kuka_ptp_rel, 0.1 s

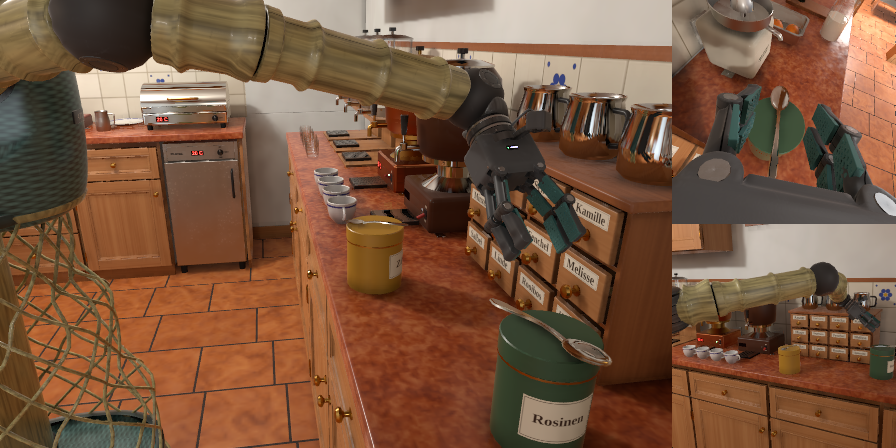R joints 103 46 60 66 56 85 106, 935 -667 264, 12 -77 -63, -99 -14 -1, 62. Torso joints 787. Camera 610 -1202 495, 13 93 -35, 99 -14 -1

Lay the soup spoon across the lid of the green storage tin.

PTP_REL {A1 0.25, A2 -0.18, A3 0.06, A4 0.32, A5 0.18, A6 0.77, A7 0.45}
